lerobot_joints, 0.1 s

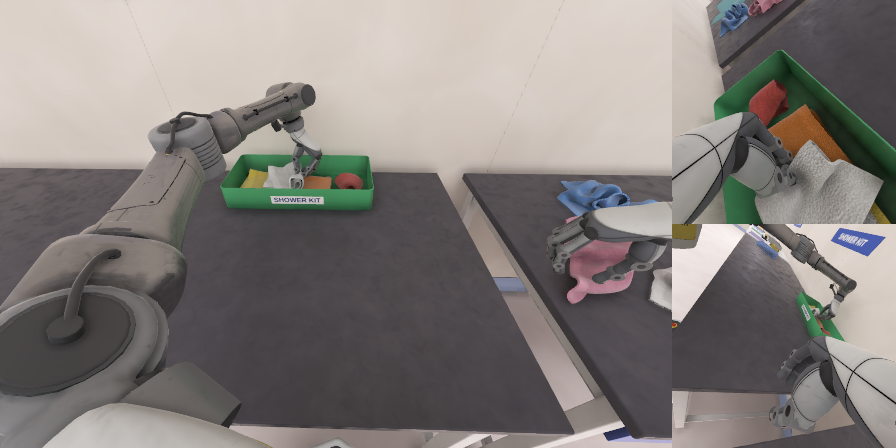R joints 81 75 -68 114 122 -59 -37, 568 -200 147, 1 0 -100, 3 100 0, 40, tips 14 23 134, 25 79 135, 6 79 135, -11 80 131. L joints 72 60 -60 54 101 -83 -55, 728 496 60, -16 29 -94, -44 84 33, 1, tips 16 -37 134, 26 -53 135, 7 -54 137, -12 -52 132. Torso joints 589. Base. Head 29 41. Camera 130 41 495, 66 36 -66, 48 -88 0
{"right_j1.pos": 81.3, "right_j2.pos": 75.3, "right_j3.pos": -67.9, "right_j4.pos": 114.5, "right_j5.pos": 122.2, "right_j6.pos": -59.4, "right_j7.pos": -36.8, "right_grip.pos": 39, "right_thumb_x.pos": 14.0, "right_thumb_y.pos": 22.6, "right_thumb_z.pos": 134.1, "right_index_x.pos": 24.7, "right_index_y.pos": 79.0, "right_index_z.pos": 135.1, "right_middle_x.pos": 6.1, "right_middle_y.pos": 79.0, "right_middle_z.pos": 135.3, "right_ring_x.pos": -11.4, "right_ring_y.pos": 79.5, "right_ring_z.pos": 131.1, "left_j1.pos": 72.1, "left_j2.pos": 59.9, "left_j3.pos": -60.1, "left_j4.pos": 53.9, "left_j5.pos": 100.5, "left_j6.pos": -83.3, "left_j7.pos": -54.7, "left_grip.pos": 1, "left_thumb_x.pos": 16.2, "left_thumb_y.pos": -36.7, "left_thumb_z.pos": 134.5, "left_index_x.pos": 25.9, "left_index_y.pos": -53.1, "left_index_z.pos": 135.4, "left_middle_x.pos": 6.8, "left_middle_y.pos": -54.0, "left_middle_z.pos": 136.9, "left_ring_x.pos": -11.8, "left_ring_y.pos": -51.9, "left_ring_z.pos": 131.9, "t1.pos": 589.0, "forward.pos": 0.0, "left.pos": 0.0, "turn_left.pos": 0.0, "pan.pos": 28.5, "tilt.pos": 41.4}

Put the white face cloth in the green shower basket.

{"right_j1.pos": 81.3, "right_j2.pos": 75.3, "right_j3.pos": -67.9, "right_j4.pos": 114.5, "right_j5.pos": 122.2, "right_j6.pos": -59.4, "right_j7.pos": -36.8, "right_grip.pos": 39, "right_thumb_x.pos": 14.3, "right_thumb_y.pos": 22.4, "right_thumb_z.pos": 134.1, "right_index_x.pos": 24.4, "right_index_y.pos": 79.8, "right_index_z.pos": 134.9, "right_middle_x.pos": 6.2, "right_middle_y.pos": 79.2, "right_middle_z.pos": 134.9, "right_ring_x.pos": -11.4, "right_ring_y.pos": 80.1, "right_ring_z.pos": 131.3, "left_j1.pos": 71.0, "left_j2.pos": 60.1, "left_j3.pos": -59.0, "left_j4.pos": 53.9, "left_j5.pos": 101.6, "left_j6.pos": -82.2, "left_j7.pos": -55.4, "left_grip.pos": 0, "left_thumb_x.pos": 22.2, "left_thumb_y.pos": -81.5, "left_thumb_z.pos": 111.5, "left_index_x.pos": 17.5, "left_index_y.pos": -28.6, "left_index_z.pos": 122.3, "left_middle_x.pos": 5.5, "left_middle_y.pos": -38.2, "left_middle_z.pos": 128.2, "left_ring_x.pos": -11.7, "left_ring_y.pos": -51.7, "left_ring_z.pos": 131.8, "t1.pos": 589.0, "forward.pos": 0.0, "left.pos": 0.2, "turn_left.pos": 0.0, "pan.pos": 28.5, "tilt.pos": 41.4}
